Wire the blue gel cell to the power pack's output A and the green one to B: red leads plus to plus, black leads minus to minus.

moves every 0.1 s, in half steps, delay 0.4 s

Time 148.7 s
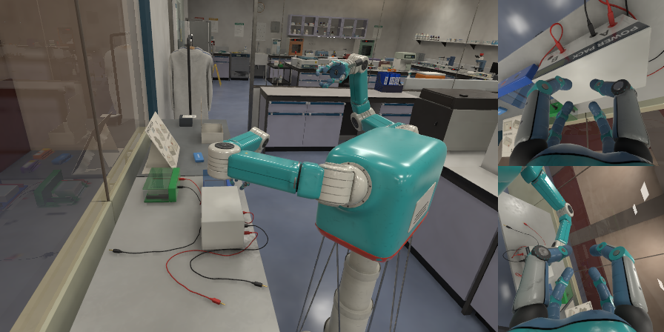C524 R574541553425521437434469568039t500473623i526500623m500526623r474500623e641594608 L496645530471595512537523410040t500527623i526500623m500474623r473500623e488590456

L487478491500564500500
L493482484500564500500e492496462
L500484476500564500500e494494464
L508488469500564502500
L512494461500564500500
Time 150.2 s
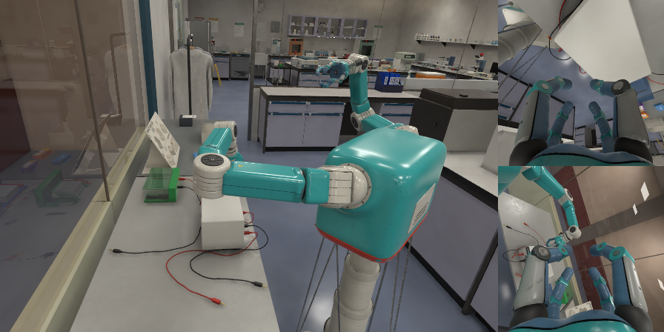C524 R574541553425521437434469568039t500473623i526500623m500526623r474500623e641594608 L494633510518595526404522485040t500527623i526500623m500474623r473500623e483588424

L538534399498564498500
L536538400500562500500
L536548400500560500500
L534558406500556500500
L531570414500550500500
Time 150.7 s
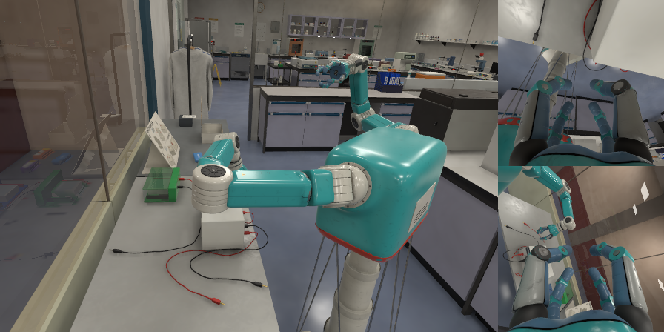C524 R574541553425521437434469568039t500473623i526500623m500526623r474500623e641594608 L504639485529595511412521543040t500527623i526500623m500474623r473500623e486588407

L522586433500538500500
L515596453500524500500
L508596473500512500500
L503590488
L502572496500500500500e495538512
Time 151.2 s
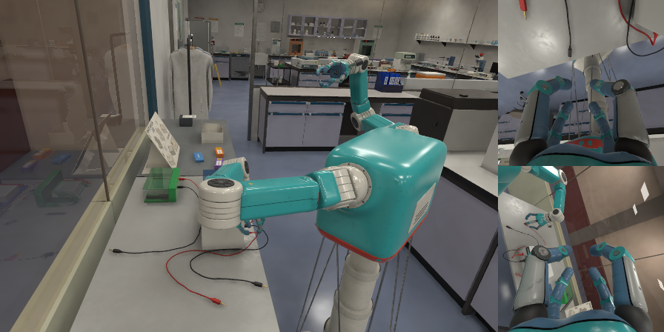C524 R574541553425521437434469568039t500473623i526500623m500526623r474500623e641594608 L513654459530595495447521582040t500527623i526500623m500474623r473500623e492588391

L500550498
L500524500
L502506500
L500498500
hold
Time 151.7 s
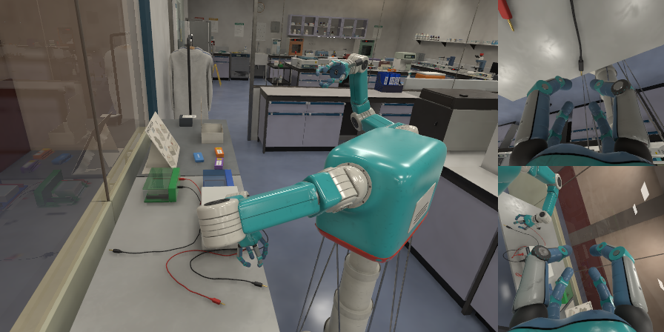C524 R574541553425521437434469568039t500473623i526500623m500526623r474500623e641594608 L515679451530595491457522588040t500527623i526500623m500474623r473500623e492599390

hold
hold
L500514500
L500534500500498500500
L500552498500496500500
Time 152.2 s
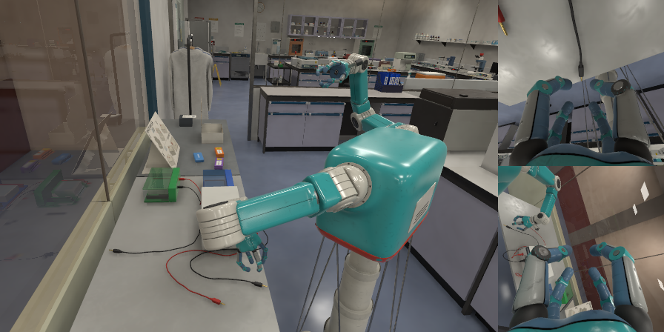C524 R574541553425521437434469568039t500473623i526500623m500526623r474500623e641594608 L515682451529595491457522588040t500527623i526500623m500474623r473500623e492601391

L500560498500496500500
L500554500
L500542500
L502528500
L502516498
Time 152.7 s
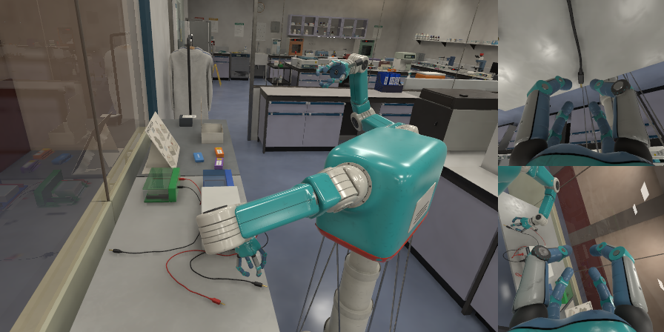C524 R574541553425521437434469568039t500473623i526500623m500526623r474500623e641594608 L514690451530595491456522587040t500527623i526500623m500474623r473500623e492605392

hold
L500502498
Lt500501501
Li501500501
Lt500498501i497500501m500505500r504500500
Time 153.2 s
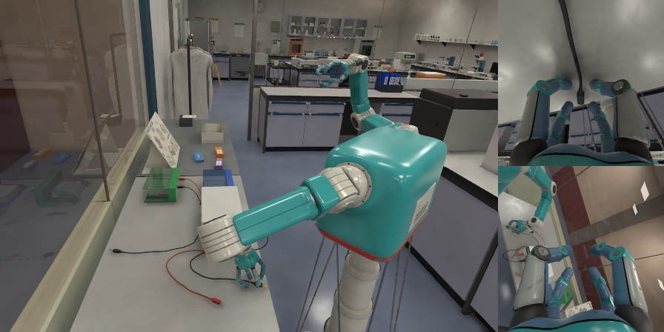C524 R574541553425521437434469568039t500473623i526500623m500526623r474500623e641594608 L514700451530595491455522587039t500526623i526500623m500474623r473500623e493612394

L502502496t500497501m500506500
L504502496t500496500i496500500r504500500
Lt500496500i495500500m500506499r505500500
L506502498t500496500i496500500m500506499
L504502498t500496501i496500501m500506500r505500501
L502502498t500497501i496500501r505500500
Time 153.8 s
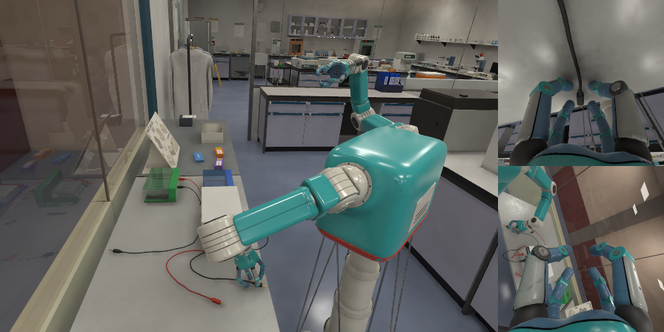C524 R574541553425521437434469568039t500473623i526500623m500526623r474500623e641594608 L514700452529595492455521587031t500522623i523500623m500477624r476500623e493612394

L502502498t500497501i496500501m500505500r505500500
L502504498t500496500i496500500m500505499r506500499
Lt500496500i495500500m500501500r503500500
Lt500496500i495500500r500500499
Lt500496500i501500500
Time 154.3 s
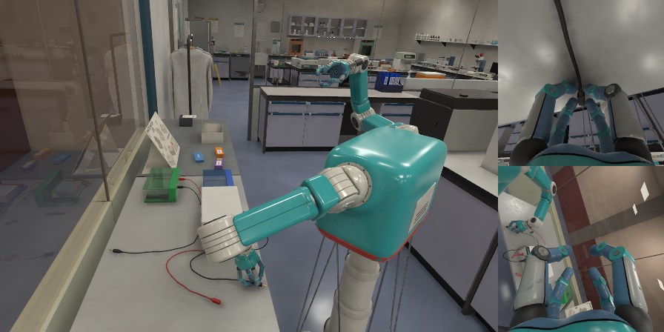C524 R574541553425521437434469568039t500473623i526500623m500526623r474500623e641594608 L515701452529595492455522587018t500515623i516500623m500484623r482500624e493613394

Lt500497498i494500497m500508496r509500496
Lt500488493i481500489m500522488r523500489
L504500496t500481486i470500478m500532477r533500478
L502490496t500479484i469500475m500533474r534500475
L502478498t500480486i471500477
L502466500t500484489i475500481m500530479r531500479
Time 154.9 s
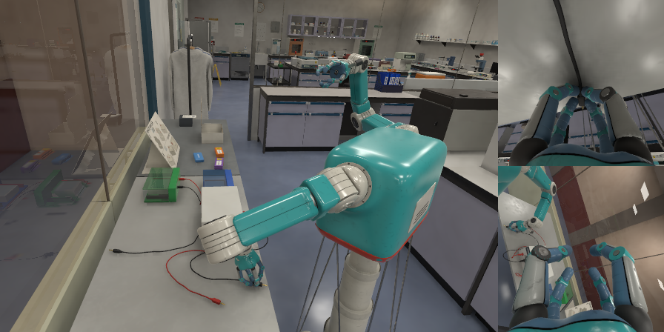C524 R574541553425521437434469568039t500473623i526500623m500526623r474500623e641594608 L514701452529595491455522587012t500510623i512500623m500485624r483500623e493613394

L502462500t500488493i481500486m500524484r525500484
L500464498
L500468498
L500480500i480500486
hold
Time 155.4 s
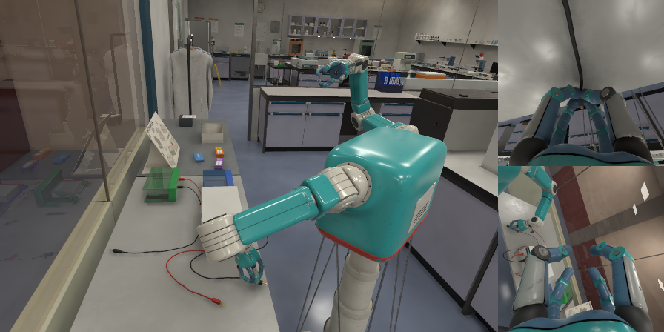C524 R574541553425521437434469568039t500473623i526500623m500526623r474500623e641594608 L515697451530595491455522587006t500507620i508500621m500487623r486500623e493611393

hold
hold
L502476498
L500452502
L493430514500494500500
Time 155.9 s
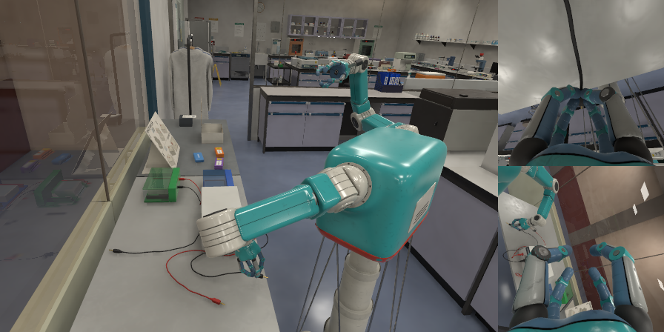C524 R574541553425521437434469568039t500473623i526500623m500526623r474500623e641594608 L515691451530595491455522587007t500507621i508500621m500487623r486500623e492607392

L484420529500486500500
L471420550500476500500
L460426569498466498500
L455436581498460498500
L453448589500458500500
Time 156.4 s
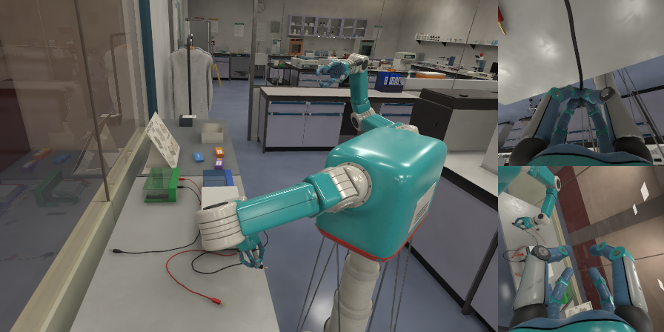C524 R574541553425521437434469568039t500473623i526500623m500526623r474500623e641594608 L513680454530595493452522585007t500507621i508500621m500487623r486500623e492602392

L456458593500454500500e480506557
L456464597500452500500e480504565
L458470601500450500500
L460474603500446500500
L464478602500444502500
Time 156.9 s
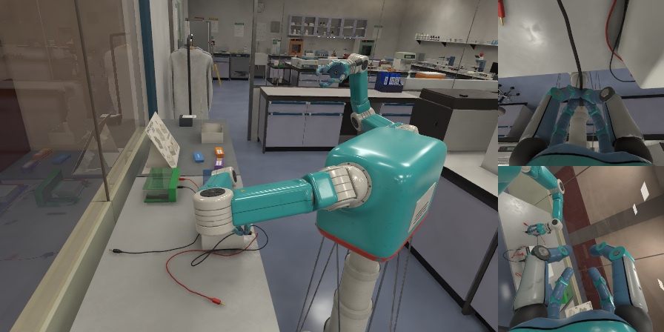C524 R574541553425521437434469568039t500473623i526500623m500526623r474500623e641594608 L502663475531595503426522564007t500507621i508500621m500487623r486500623e488598401

L468482602500442502500
L474486600502440500500t500487491i479500484m500526482r527500482
L480488593502438500500
L487492583500438502500t500485489i476500481m500529479r530500479
L495494574500438502500t500486490i477500483m500527481r528500481e504492556
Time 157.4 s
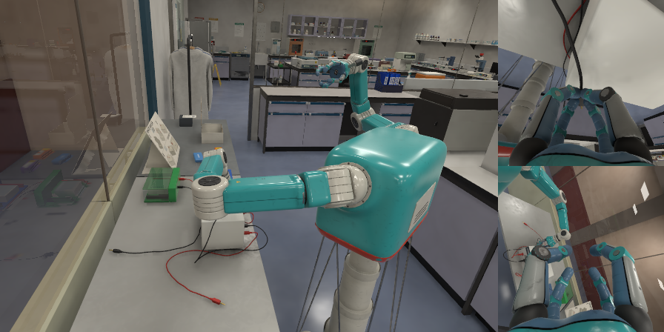C524 R574541553425521437434469568039t500473623i526500623m500526623r474500623e641593608 L491656503526595517405523520007t500507621i508500621m500487623r486500623e484601420

L504496564502438500500t500488492i480500486m500525484r525500484
L511498555502438500500
L521502543500438502500
L528504532500438502500
L539506520502436500500
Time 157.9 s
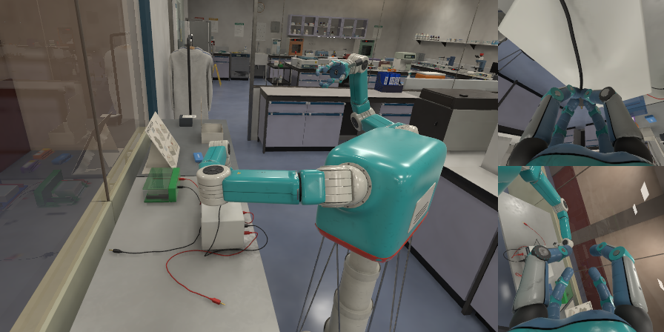C524 R574541553425521437434469568039t500473623i526500623m500526623r474500623e641594608 L486655527512595530409523464006t500507621i508500621m500487623r486500623e484601438

L549510507502438500500
L560514492500438500500t500487491i478500484m500526482r527500482
L569518480500438500500t500485489i476500481m500529479r530500479
L574526467500444500500t500483488i473500478m500531476r532500476
L570528460500452500500t500482487i472500477m500533475r533500475
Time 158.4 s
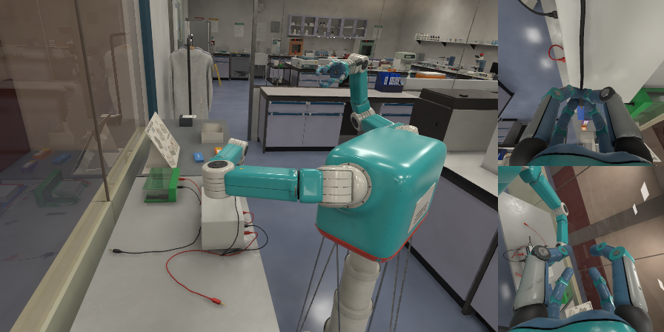C524 R574541553425521437434469568039t500473623i526500623m500526623r474500623e641594608 L493656537493594532444523420006t500507621i508500621m500487623r486500623e486602448

L554524463500464500500
L538520472500476500500t500484489i475500480m500530478r531500478
L521512485500488500500t500488493i480500486m500525484r525500484
hold
Lt500488492
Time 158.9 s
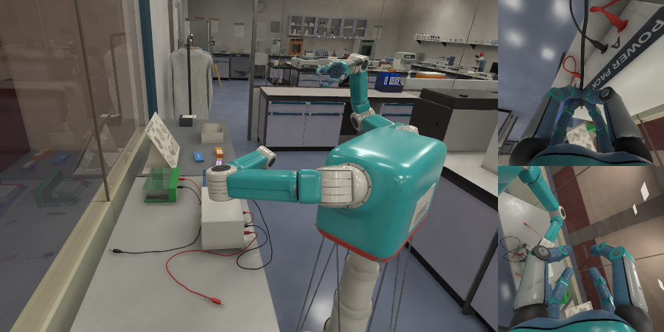C524 R574541553425521437434469568039t500473623i526500623m500526623r474500623e641594608 L511663530478594525489524403006t500507621i508500621m500487623r486500623e488607453

hold
hold
B506500493
B518500479
B530499460
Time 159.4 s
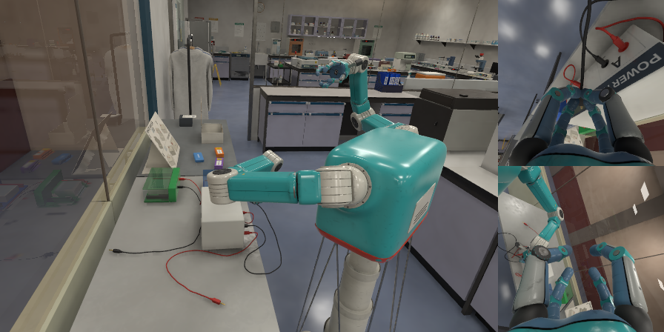C524 R574541553425521437434469568039t500473623i526500623m500526623r474500623e641594608 L514666527476594524497524403006t500507621i508500622m500487623r486500623e489610454

R495502510 B541498445
B549497436
R502498500 L502498502 B552495435
B551494443
L502496499 B545492458
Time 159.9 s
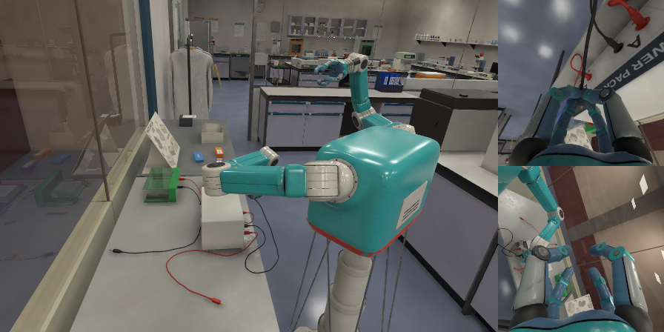C524 R573541562421521443439469573039t500473623i526500623m500526623r474500623e642594612 L511666541478594525490524403006t500507621i508500621m500488623r486500623e483610465

B534491478
B521490498
R503494488 L500494491
hold
hold
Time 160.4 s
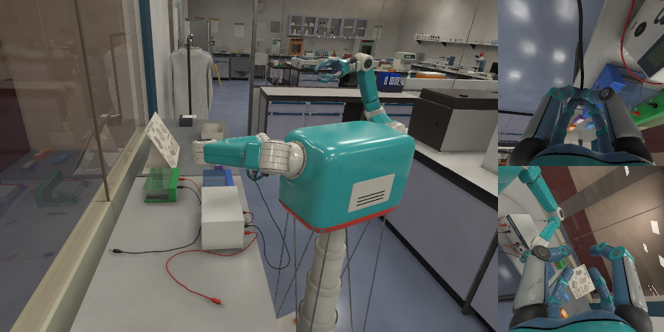C524 R578541589408521466461469586039t500473623i526500623m500526623r474500623e658594618 L513666585485594530465523409006t500507621i508500622m500487623r486500623e466610519

L502498499
hold
hold
hold
hold
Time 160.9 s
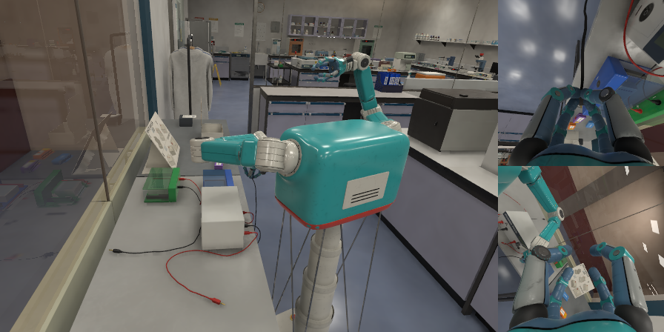C524 R575541591409521464459468586039t500473623i526500623m500526623r474500623e656594623 L510665586485594530466524409006t500507621i508500622m500487623r486500623e463610525

hold
hold
B500500500
L500496500500496500500
L496498506500484500500
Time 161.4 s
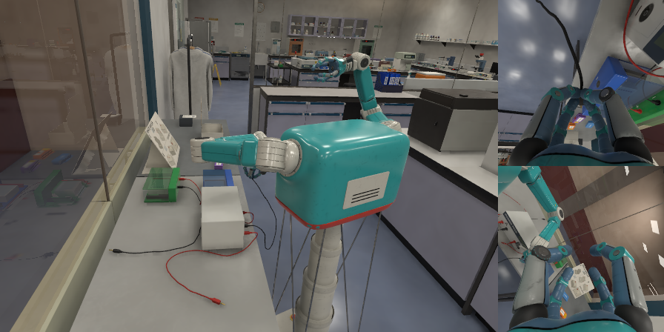C524 R575541592409521464459469586039t500473623i526500623m500526623r474500623e656594623 L510666586485594530466524409006t500507621i508500622m500487623r486500623e463610525

L494496507500472500500
L494492511501460502500
L490492517501452502500
L489494522500446500500
L489492522502442499500
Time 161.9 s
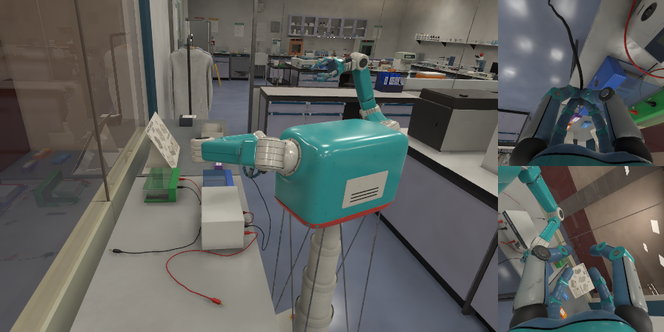C524 R575541592409521464459469586039t500473623i526500623m500526623r474500623e655594623 L509666588483594528474523406006t500507621i508500622m500487623r486500623e463610526

L492490518503442501500
L497490514501442502500
L501492513501442502500e532490532
L504492511501444502500e525468531
L505492507501450502500e525468529
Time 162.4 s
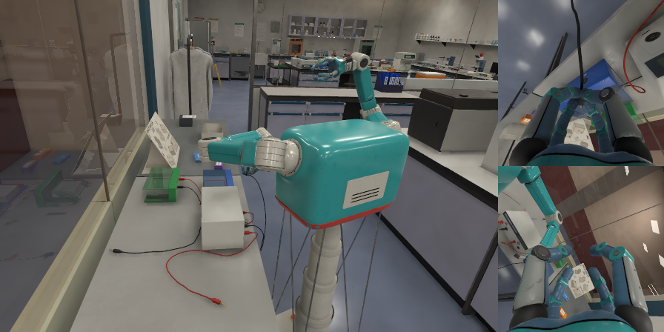C524 R575541592409521464459469586039t500473623i526500623m500526623r474500623e656594623 L506664592471594517521524405006t500507621i508500622m500487623r486500623e469613531

L508494503500458500500e522476523
L508496499500468500500e515480516
L506496498500478500500e512484513
hold
hold
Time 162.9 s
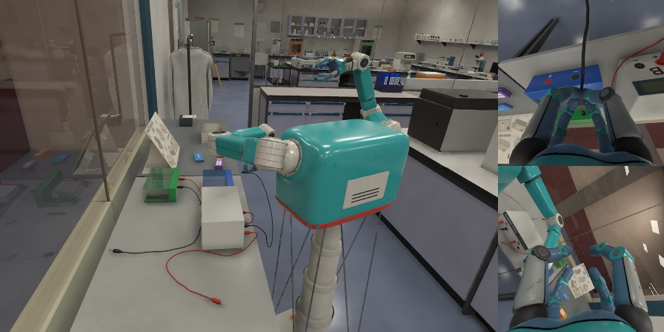C524 R575541592409521464459469586039t500473623i526500623m500526623r474500623e656594623 L506663595465594501565525428006t500507621i508500622m500487623r486500623e477608539

hold
hold
hold
hold
hold
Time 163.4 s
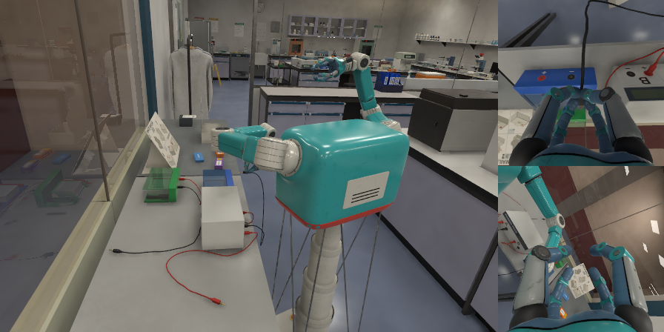C524 R575541592409521464459469586039t500473623i526500623m500526623r474500623e656594623 L507663595465594496574525437006t500507621i508500622m500487623r486500623e480605542

hold
hold
hold
hold
hold
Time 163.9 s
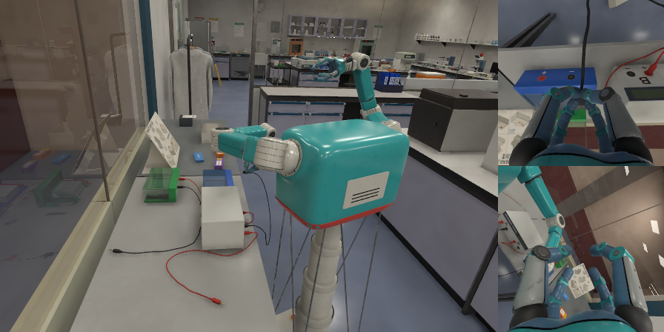C524 R575541592409521464459469586039t500473623i526500623m500526623r474500623e656594623 L507663595465594496574525437006t500507621i508500622m500487623r486500623e480605542

hold
hold
hold
hold
hold
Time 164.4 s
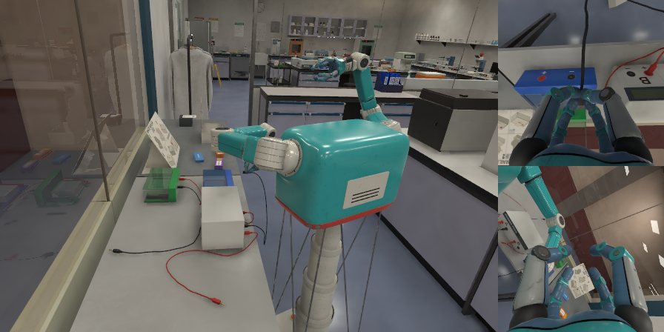C524 R575541592409521464459469586039t500473623i526500623m500526623r474500623e656594623 L507663595465594496574525437006t500507621i508500622m500487623r486500623e480605542

hold
hold
hold
hold
hold
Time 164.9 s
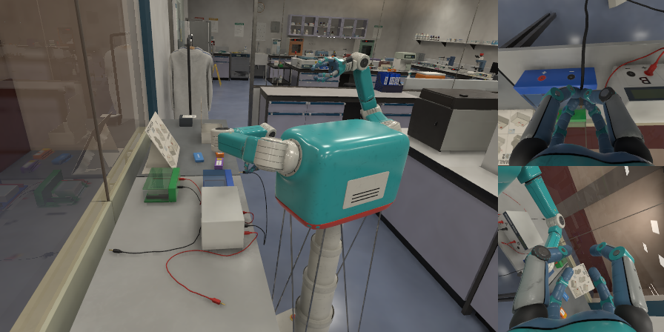C524 R575541592409521464459469586039t500473623i526500623m500526623r474500623e656594623 L507663595465594496574525437006t500507621i508500622m500487623r486500623e480605542

hold
hold
hold
hold
hold
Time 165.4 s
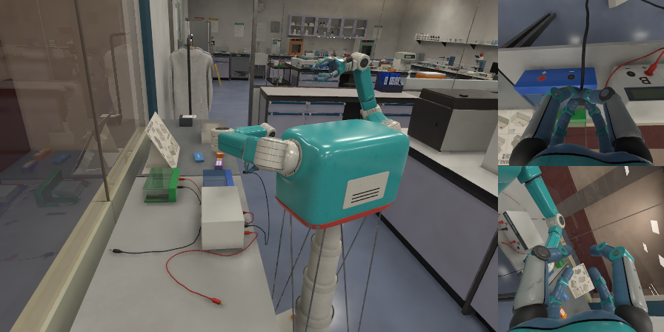C524 R575541592409521464459469586039t500473623i526500623m500526623r474500623e656594623 L507663595465594496574525437006t500507621i508500622m500487623r486500623e480605542

hold
L502500499
L500512504500498500500
L498530512
L497548520500496500500
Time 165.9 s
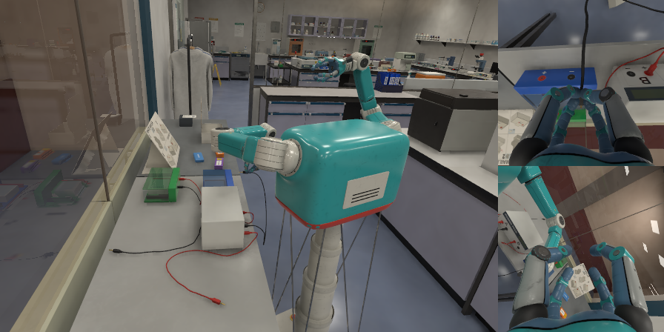C524 R575541592409521464459469586039t500473623i526500623m500526623r474500623e656594623 L507663595465594496574525437006t500507621i508500622m500487623r486500623e480605542

L497562525502496499500
L495568526502496499500
L492568523t500485490i476500482m500528480r528500480
L493558516502498499500t500483488i474500479m500531477r531500477
L495546509t500481486i471500476m500533474r533500474
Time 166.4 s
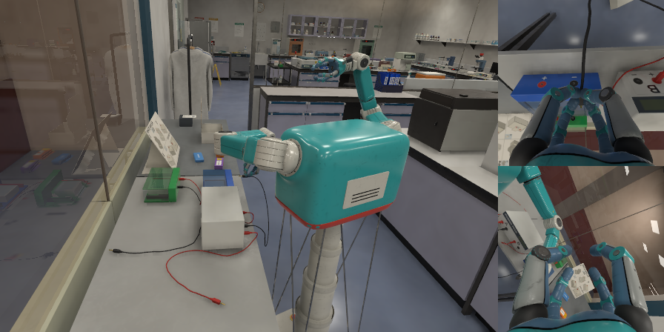C524 R575541592409521464459469586039t500473623i526500623m500526623r474500623e656594623 L506671598466594495575524439006t500507621i508500622m500487623r486500623e483609543

L495532504t500484489i474500480m500530478r531500478e512510502
L496520500500500500500t500488492i479500486m500525484r526500484
hold
L501500497i479500485m500525483
Lt500487492
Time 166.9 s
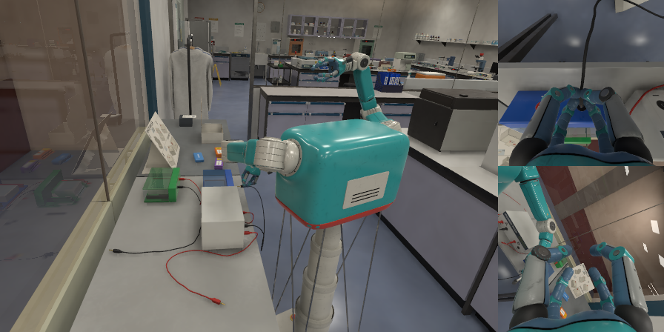C524 R575541592409521464459469586039t500473623i526500623m500526623r474500623e656594623 L504688603466594495576524440006t500507621i508500622m500487623r486500623e490618544

hold
hold
L497498497
L492498497
L490496496
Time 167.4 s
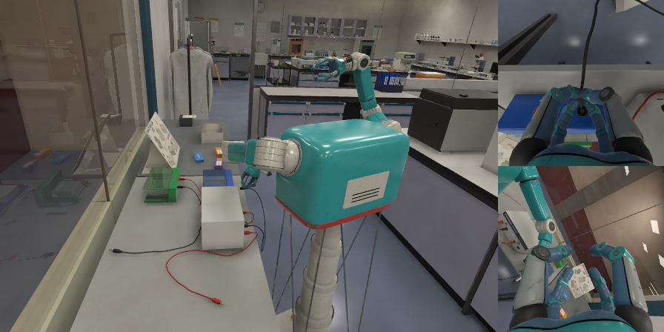C524 R575541592409521464459469586039t500473623i526500623m500526623r474500623e656594623 L504690603466594495576524440006t500507621i508500622m500487623r486500623e491618544

L489496494
L489496494
L490498496
L490498497
L490496497
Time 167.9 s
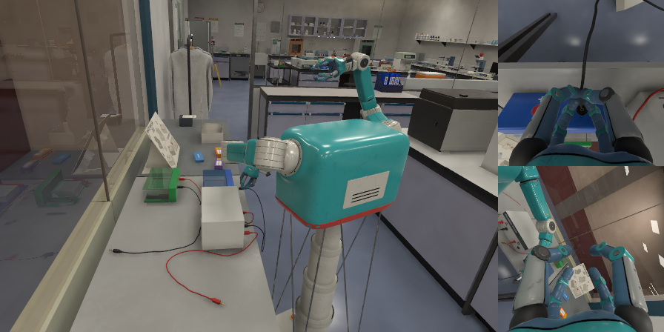C524 R575541592409521464459469586039t500473623i526500623m500526623r474500623e656594623 L502690603466594495576524440006t500507621i508500622m500487623r486500624e490618544

L492496497
L490496497t500486491i477500484m500527482r527500482
L493498499t500487491i479500485m500526483r526500483
Lt500486490i477500483m500527481r527500481
Lt500484488i475500480m500530478r530500478
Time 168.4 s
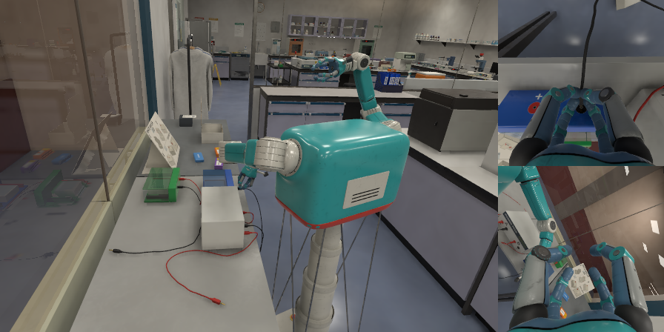C524 R575541592409521464459469586039t500473623i526500623m500526623r474500623e656594623 L500690602466594495576524440006t500507621i508500622m500487623r486500624e487618543

Lt500482487i472500477m500532475r533500475
Lt500481486i471500476m500534474r534500474
L493496499
L483498496
L474498495
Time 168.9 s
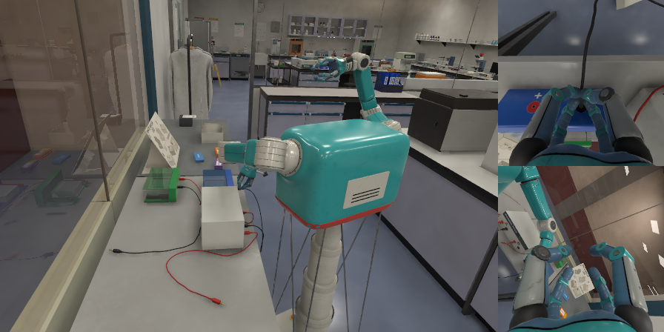C524 R575541592409521464459469586039t500473623i526500623m500526623r474500623e656594623 L499690602467594495576524440006t500507621i508500622m500487623r486500623e487618542

L469498493
L469498493
L470500495
hold
hold
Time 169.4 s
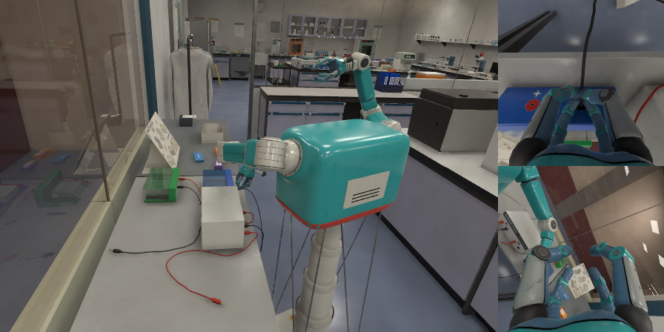C524 R576541592409521464459469586039t500473623i526500623m500526623r474500623e656594623 L497690601467594495576524440006t500507621i508500622m500487623r486500624e485618542

hold
L488500498
L496498500501500502500
L502498499500500500500
L506498500
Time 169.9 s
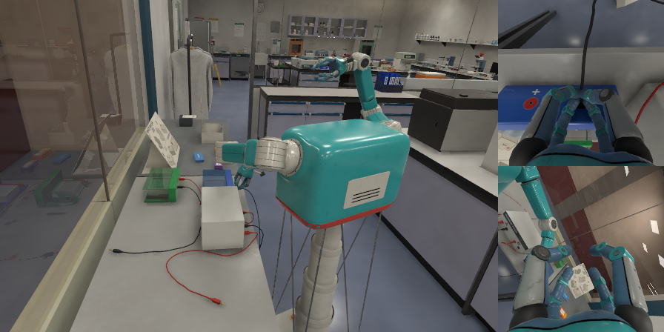C524 R576541592409520464459469586039t500473623i526500623m500526623r474500623e656594623 L495690601467594495576523440006t500507621i508500622m500487624r486500624e484618541

hold
Lt500483488i473500479m500531477r532500477
Lt500481486i471500475m500534473r534500473
hold
Li471500476m500533474r534500474
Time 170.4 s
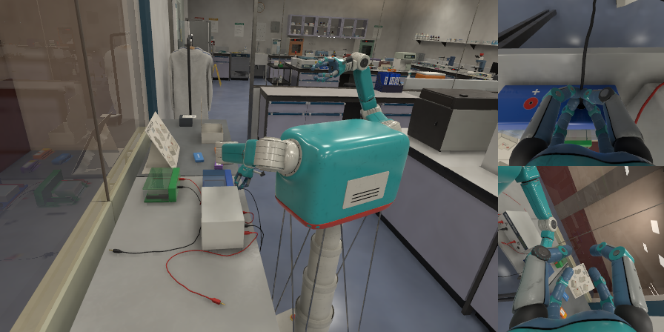C524 R575541592409521464459469586039t500473623i526500623m500526623r474500623e656594623 L495690601467594495576524440006t500507621i508500622m500487624r486500624e484618541

L504498500t500490492i481500485m500524483r525500483
L504498498t500506499i501500497m500504495r505500495
L504498500500500500500t500515501i517500501m500488499r489500499
L504496500t500519503i520500502m500485500r487500500
L506492500t500518503i519500502m500484501r486500500
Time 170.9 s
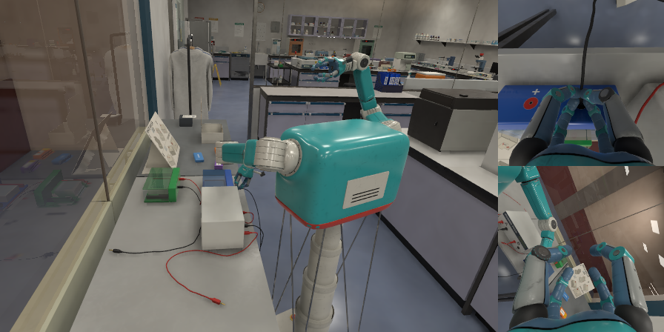C524 R575541592409521464459469586039t500473623i526500623m500526623r474500623e656594623 L495690601467594495576524440006t500507621i508500622m500487624r486500624e485618541

L508488499t500508501i509500501m500492501r492500501
L510480498i502500500r498500500
L511470500m500501500
L506452498
L498436490m500501500
